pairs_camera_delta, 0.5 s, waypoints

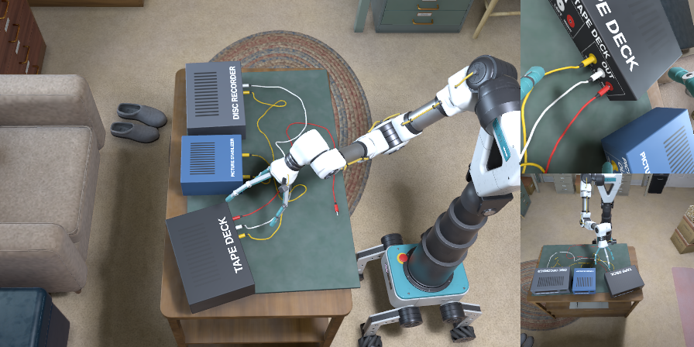R -24 85 1851, -58 56 59, -65 -75 8, 174, tips 0 -95 199, 81 47 200, -80 47 200. Base. Camera 1785, 2 -50 -86

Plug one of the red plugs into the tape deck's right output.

position x=-1 y=+1 z=+2 grip=-21 thumb thumb_x=+0 thumb_y=+13 thumb_z=+0 index index_x=-8 index_y=-5 index_z=+0 middle middle_x=+9 middle_y=-5 middle_z=+0 | base forward=+0 left=+0 turn_left=+0.0
